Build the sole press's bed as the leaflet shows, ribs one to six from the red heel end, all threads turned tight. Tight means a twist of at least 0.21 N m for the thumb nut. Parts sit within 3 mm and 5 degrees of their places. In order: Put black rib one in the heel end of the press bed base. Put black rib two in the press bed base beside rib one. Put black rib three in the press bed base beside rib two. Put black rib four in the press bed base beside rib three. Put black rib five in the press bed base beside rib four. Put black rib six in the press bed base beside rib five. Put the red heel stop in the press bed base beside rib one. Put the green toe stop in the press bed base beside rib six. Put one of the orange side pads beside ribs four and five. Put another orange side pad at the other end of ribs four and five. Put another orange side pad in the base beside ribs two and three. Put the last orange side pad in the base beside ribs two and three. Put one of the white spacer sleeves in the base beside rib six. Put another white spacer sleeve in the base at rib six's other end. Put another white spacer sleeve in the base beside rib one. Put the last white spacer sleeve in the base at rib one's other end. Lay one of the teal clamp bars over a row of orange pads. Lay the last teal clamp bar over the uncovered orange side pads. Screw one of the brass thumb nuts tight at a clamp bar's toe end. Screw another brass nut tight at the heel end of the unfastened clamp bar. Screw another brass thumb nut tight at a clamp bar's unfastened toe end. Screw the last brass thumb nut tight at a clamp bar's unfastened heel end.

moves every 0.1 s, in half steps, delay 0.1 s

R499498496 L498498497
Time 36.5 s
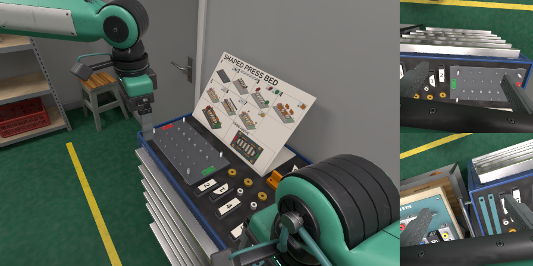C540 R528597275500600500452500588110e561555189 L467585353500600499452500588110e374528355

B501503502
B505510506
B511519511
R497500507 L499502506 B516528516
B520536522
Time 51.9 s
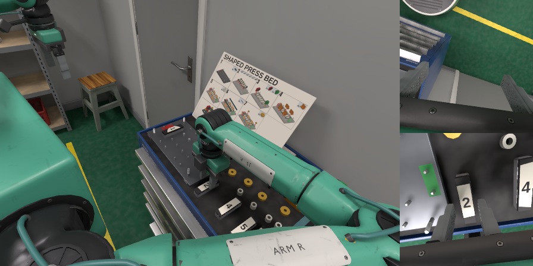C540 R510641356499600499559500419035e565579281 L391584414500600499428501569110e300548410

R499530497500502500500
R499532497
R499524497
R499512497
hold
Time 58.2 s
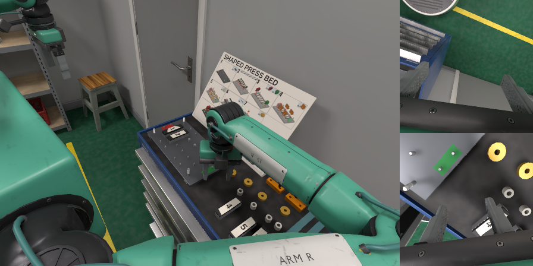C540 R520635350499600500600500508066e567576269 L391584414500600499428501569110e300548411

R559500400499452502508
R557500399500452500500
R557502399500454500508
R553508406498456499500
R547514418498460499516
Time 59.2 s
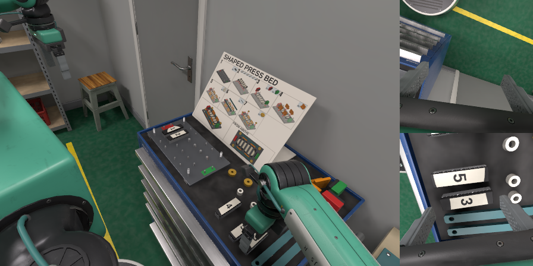C540 R541640315499600499579501562098e558578224 L392584414500600499428500569110e301548411

R498498499
R498502499
R500518500501500498500e502500504
R500532500e502502504
R498532499
R499526497
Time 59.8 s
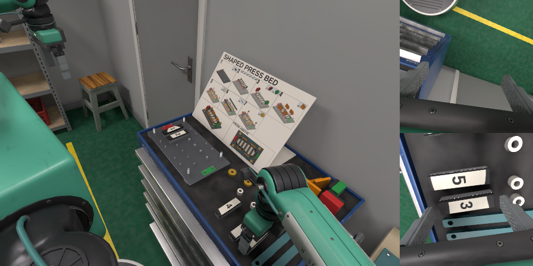C540 R541644315499600500579501562098e558578224 L392584414500600499428500569110e301548411

R499514497
hold
hold
R498498499500500500477
hold
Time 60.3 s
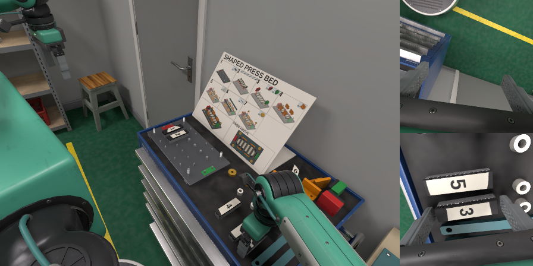C540 R541648315499600500579501562098e558579224 L392584414500600499428500569110e301548411

hold
hold
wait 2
R498484499
R495464504
R486442522
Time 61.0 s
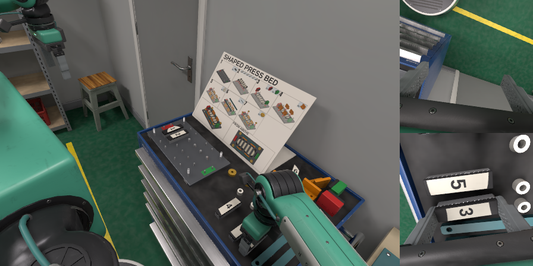C540 R541645315499600500579501562086e558578225 L392584414500600499428500569110e301548411

R473430544
R459442569e529480586
R448464586500502500500e531482612
R444482592e526492623
R443494594e519494623
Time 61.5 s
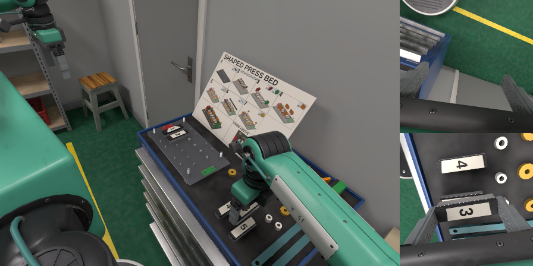C540 R532632329499600499579501561086e564575242 L392584414500600499428500569110e301548411

R443496594
R444496592502502501500
R444498592
R444500592501502498500
R443500594501502498500
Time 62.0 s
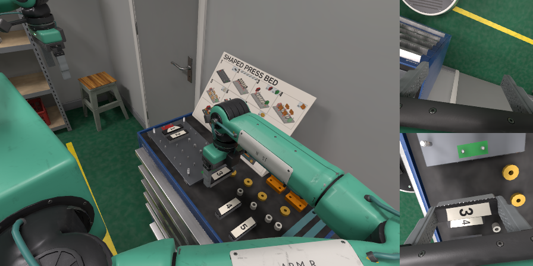C540 R515632359499600499580501560086e565574284 L391584414500600499428500569110e301548410

R443498594e470494610
R446498592502502501500
R448498590
R445500591
R446506589
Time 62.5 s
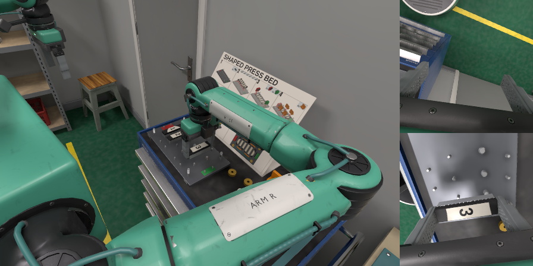C540 R499632385499600499581501559086e554574314 L391584414500600499428500569110e301548410

R453518582503502499500
R460528567
R476532539
R494528513500500500500
R501514498
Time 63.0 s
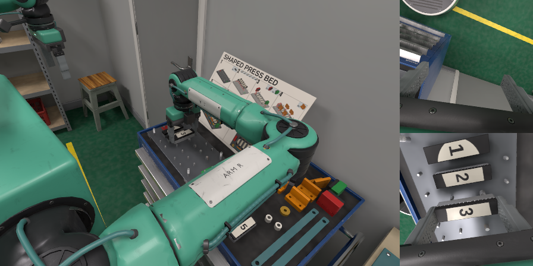C540 R489638403499600499581501558086e544578328 L391584415500600499428501569110e301548410

hold
hold
R501500498
hold
R501502496
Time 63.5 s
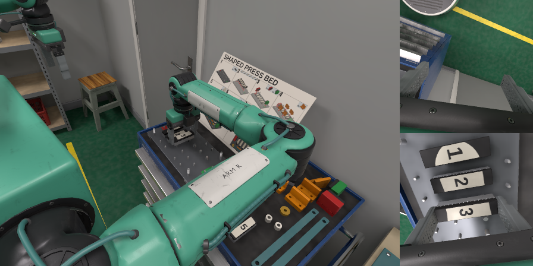C540 R489640404499600499581501558086e544579329 L391584414500600499428501569110e301548410

R501504496
R501506496
R501508496
R501510496
R499508497
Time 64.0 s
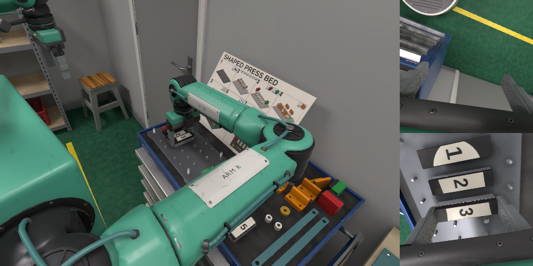C540 R489642403499600499581501558086e544580328 L391584414500600499428500569110e301548410

R499508497
R499506497
R499504497
R499500497500500500510
hold
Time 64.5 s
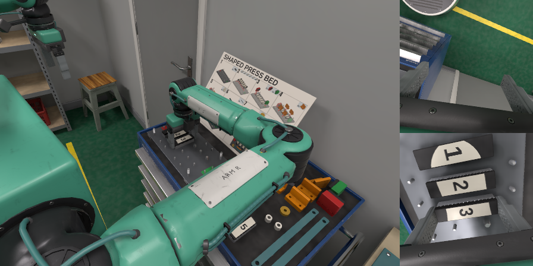C540 R489644403499600499581501558086e544581328 L391584414500600499428500569110e301548410

hold
hold
hold
hold
R502484497
R504470493
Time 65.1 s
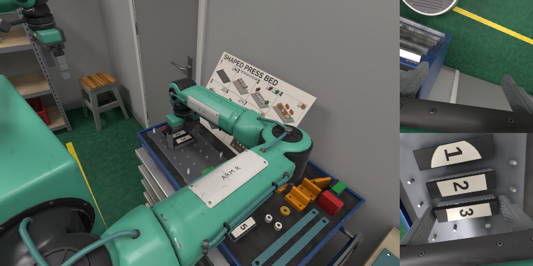C540 R489644403499600499581501558096e544581329 L391584414500600499428501569110e301548410

R514454471
R528448447
R540460426e545472436
R549476412
R550490406
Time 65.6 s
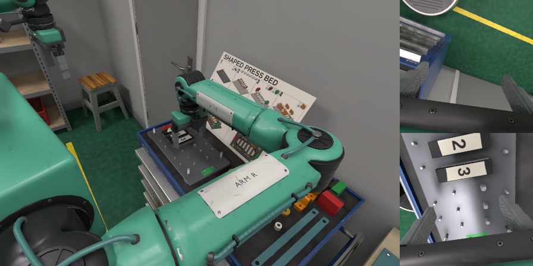C540 R498633388499600500581501558096e554573314 L391584414500600499428501569110e301548411

R550500406
R552498407500500500500
R550498406
R551500404
R551500404
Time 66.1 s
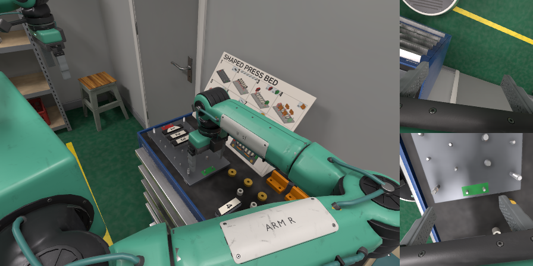C540 R512633363499600500581501558096e564574286 L391584414500600499428501569110e300548411

R553504406e515498390
R551508409e509496388
R544518419
R535530432500500500503
R520530458
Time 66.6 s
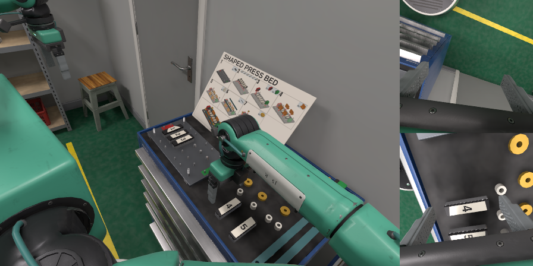C540 R524637340499600500581501558097e566576257 L391584414500600499428500569110e301548410

R509526482
R503514495
hold
hold
hold
hold
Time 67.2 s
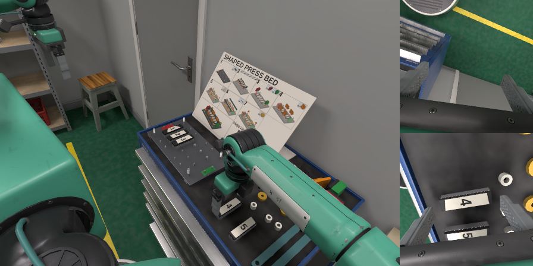C540 R526641338499600500581501558099e566578254 L392584414500600499428500569110e301548410

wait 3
R498516499
R497532498
R499532497
R499524497
R499512497
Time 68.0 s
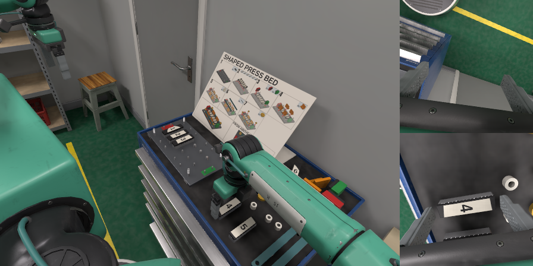C540 R526647338499600500581501558099e566581255 L392584414500600499428500569110e301548410

hold
hold
R498498499500500500477
hold
R499500497
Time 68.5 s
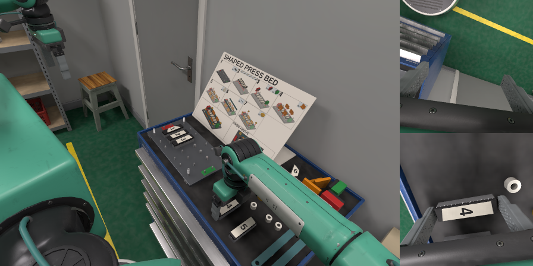C540 R526648338499600500581501558086e566581255 L391584414500600499428500569110e301548410

hold
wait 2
R498484499
R497464505
R487442523
R476428544e504466555
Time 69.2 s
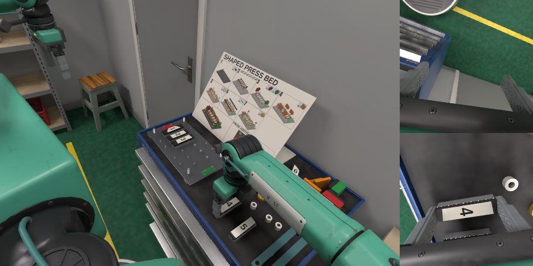C540 R525643339499600500581501558086e566578257 L392584414500600499428500569110e301548410

R462440568e502466588
R451464585
R447482594
R446492596
R445498593
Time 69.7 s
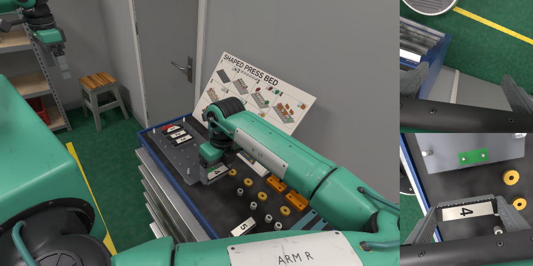C540 R513631361499600499581501558086e564573287 L391584414500600499428500569110e301548410

R447498594
R447502594
R448508593e454498602
R454518584e456506588 Le501494503
R464528569
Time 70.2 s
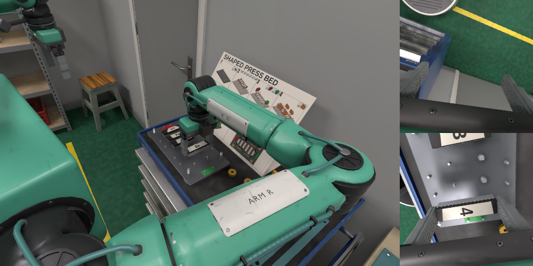C540 R499633388499600499581501558086e553574315 L391584414500600499428500569110e300548410

R478532541
R494528513
R501516498
hold
hold
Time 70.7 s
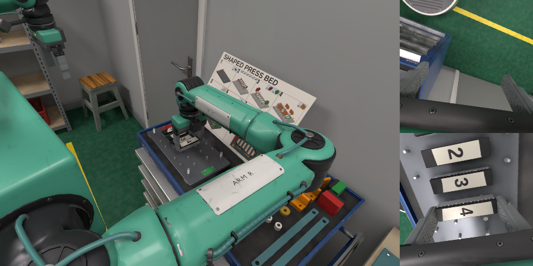C540 R494639396499600500581501558086e550577321 L391584414500600499428500569110e300548410

hold
R499500497
R499502497
R499506497
R499508497
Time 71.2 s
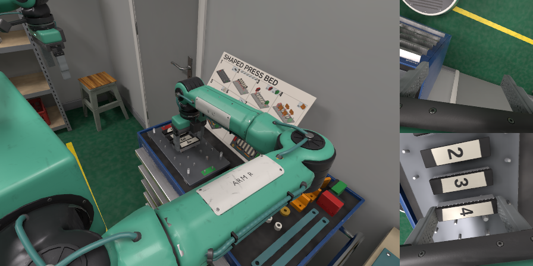C540 R494640396499600500581501558086e550578321 L391584414500600499428501569110e300548410

R499508497
R499508497
R499510497
R499510497
R501508496
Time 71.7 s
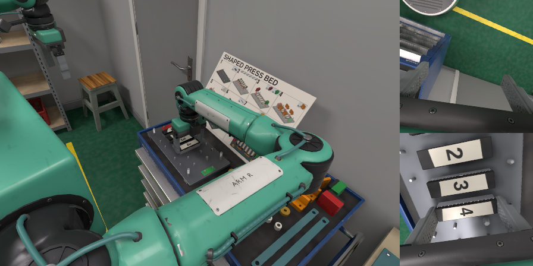C540 R494643396499600500581501558086e549579321 L391584414500600499428501569110e300548410

hold
R501500498500500500510
hold
R499498497
hold
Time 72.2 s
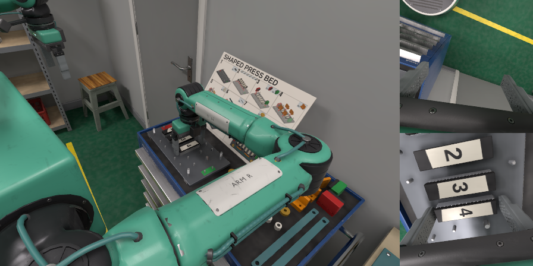C540 R494644396499600500581501558096e549580321 L391584414500600499428501569110e300548410

hold
hold
R501482496
R502466489
R505458460
R509460425
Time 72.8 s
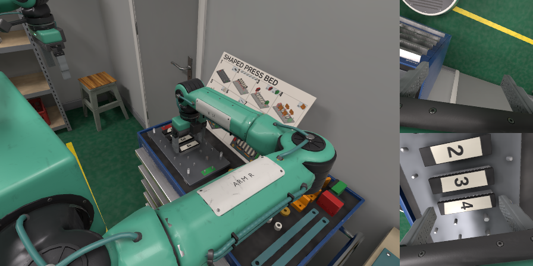C540 R495640394499600500581501558096e550578320 L391584414500600499428501569110e300548410

R517474398
R524490391
R536498392
R545500396e538496396
R555500399e531492388
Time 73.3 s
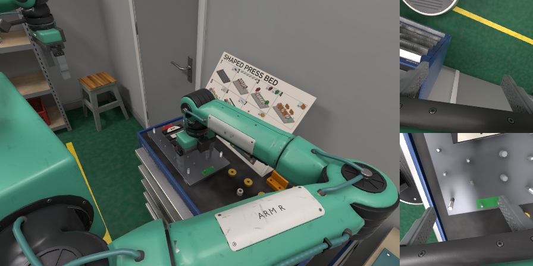C540 R503635364499600500581500558096e563575293 L391584414500600499428501569110e300548411

R562500402
R566500404
R569498407
R568500408
R567504410
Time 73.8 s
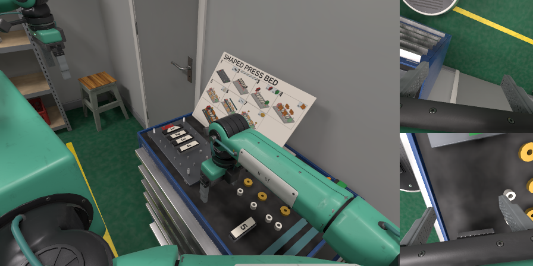C540 R521635339499600500581501558096e566575257 L392584414500600499428501569110e300548411

R564510415
R554514426498502499497
R536518449
R519520474
R506512492
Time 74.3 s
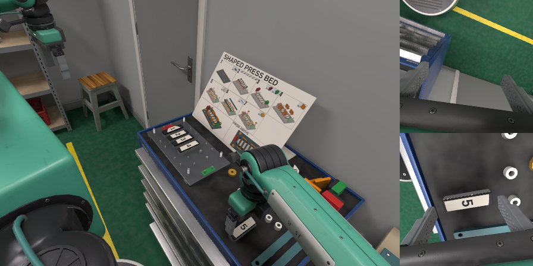C540 R533639323499600500582501558093e562577236 L392584414500600499428500569110e300548411

R501504498
hold
hold
R499514497
R499532497
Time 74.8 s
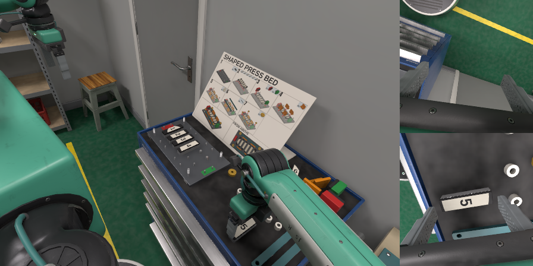C540 R534641322500600500582501558093e562577234 L392584414500600499428500569110e300548411

R498534499
R497526498e502504504
R497512498e502500501
Re502496501
R499498497
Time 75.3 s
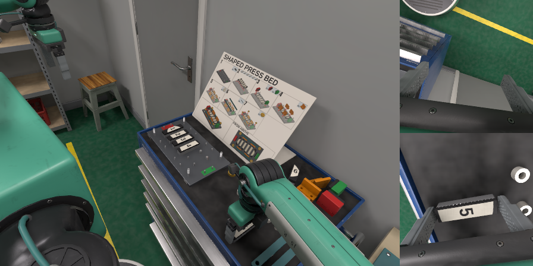C540 R534648322500600500582501557093e562579235 L392584414500600499428500569110e301548410

R499498497500498500483
hold
hold
hold
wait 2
R498484499
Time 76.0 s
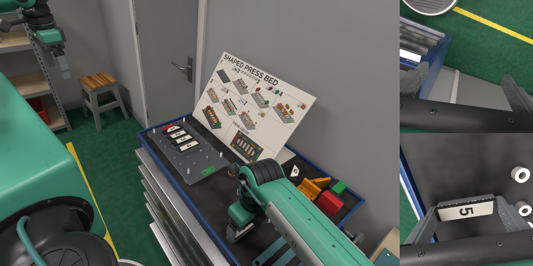C540 R534648322500600500581501558086e562579235 L392584414500600499428500569110e301548410

R498466503
R488446518
R478432541
R466440566
R456460584
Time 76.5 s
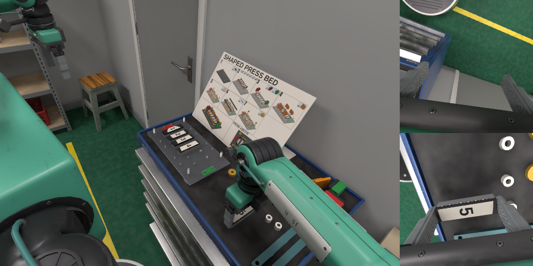C540 R529634331500600499581501558086e565575245 L392584414500600499428500569110e300548410

R452480591e514486620
R451492592e506492621
R448496593e499494617
R448498593
R449498591
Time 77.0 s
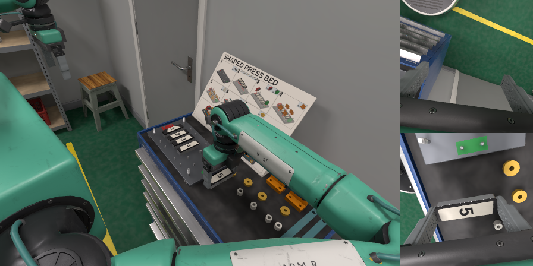C540 R517632355500600499581501558086e566572273 L392584414500600499428500569110e301548410

R451500592
R452502591
R453506589
R457518579
R464528565
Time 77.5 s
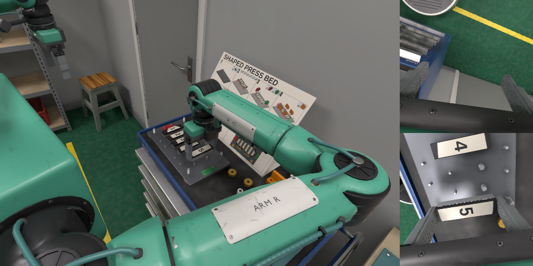C540 R504633380500600499581501558086e559573303 L391584414500600499428500569110e300548410

R480530537
R494526513
R501514498e501502503
hold
hold
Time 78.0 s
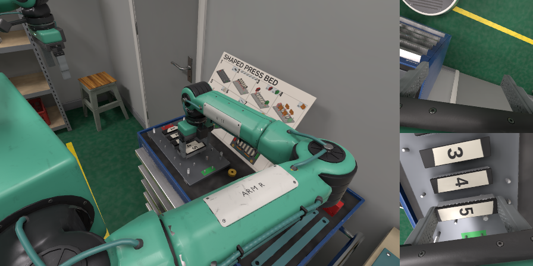C540 R500639388500600499581501558086e554577313 L391584414500600499428500569110e300548410

hold
hold
R499502497502500501500
R499506497
R499510497
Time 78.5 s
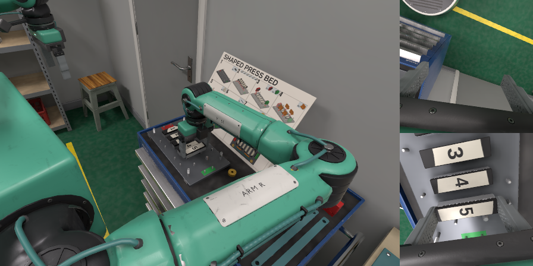C540 R500640388499600500581501558086e554577313 L391584414500600499428501569110e300548410

R501510498
R501508498
R499508497
R499508497
R499508497
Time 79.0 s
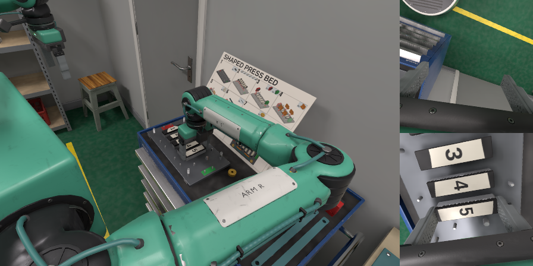C540 R500643388499600500581501558086e554579313 L391584414500600499428501569110e300548410

hold
R501502496500500500510
R501500496
hold
R499498497
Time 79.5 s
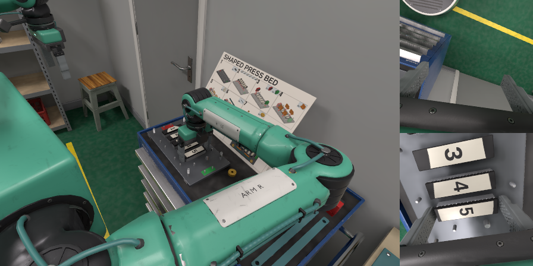C540 R500644388499600500581501558096e554579313 L391584414500600499428501569110e300548410

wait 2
R502482497
R507464493502500501500
R524446478506496502500
R544436459509492504500
R565448442510490507500
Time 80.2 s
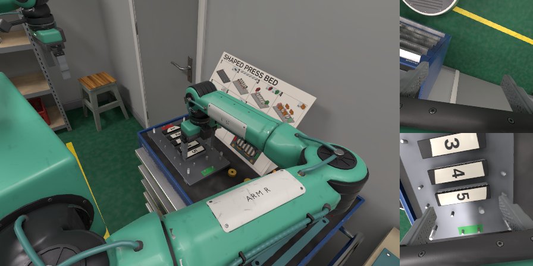C540 R505634384498600504580500561096e559575304 L391584415500600499428501569110e300548410

R579468432513488509500
R584486428513486509500
R584496428513486509500e525508368
R584500428513486509500
R585500429513486509500
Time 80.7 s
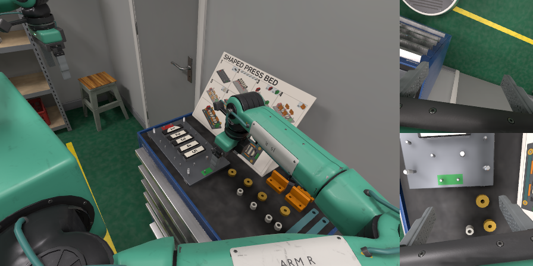C540 R526630367489598515572498569096e566576276 L392584414500600499428501569110e300548410

R589500432515486510500
R591498438514484512500
R598500457514484512500
R601500481514484512500
R600500511513486513500
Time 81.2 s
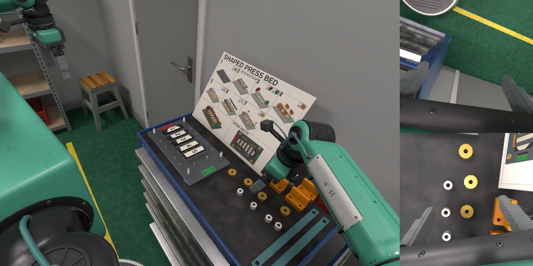C540 R552630352476594526562494578096e565580246 L391584414500600499428500569110e300548410

R598500536511488512500e507508543
R591502555509488508500e510508572
R582506564507488507500e510512590
R571518564507490507500e504518589
R558530553507494504503e501518582
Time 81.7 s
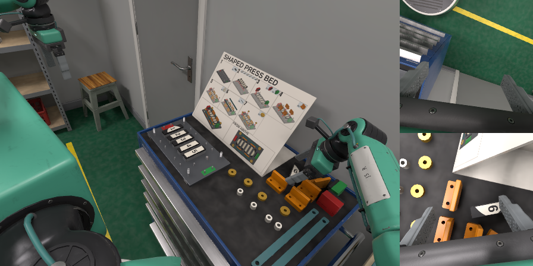C540 R578631365463588530553493585096e566583258 L392584414500600499428500569110e300548410

R534532532503496502500
R513528513
R501514503501500498500
hold
hold
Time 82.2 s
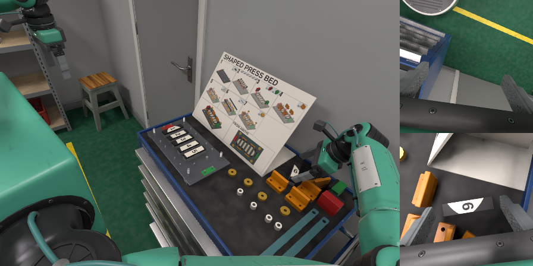C540 R585638371460586532551492586099e566587269 L392584414500600499428500569110e300548410

R498500499
hold
hold
R500508500
R501520503
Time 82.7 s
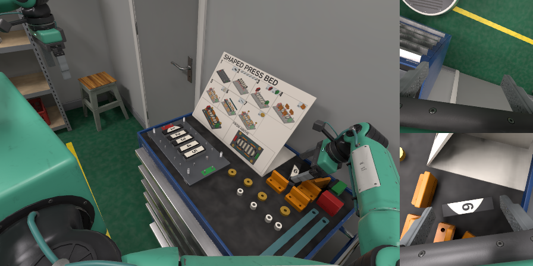C540 R585639371460586532551492586099e566587270 L392584414500600499428500569110e300548410

R499530502
R500534500
R499526497
R498516496
hold
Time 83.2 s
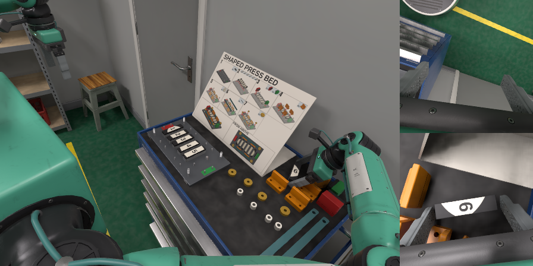C540 R585646372460586532551492586099e566590271 L392584414500600499428500569110e300548410

hold
R500498500500500500477
hold
hold
hold
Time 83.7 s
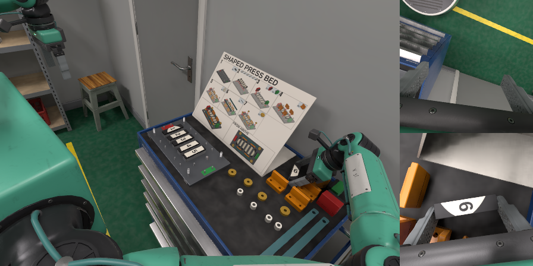C540 R585647372460586532551492586087e565591271 L392584414500600499428500569110e300548410

R498498496
hold
hold
hold
R499484497
R496462495
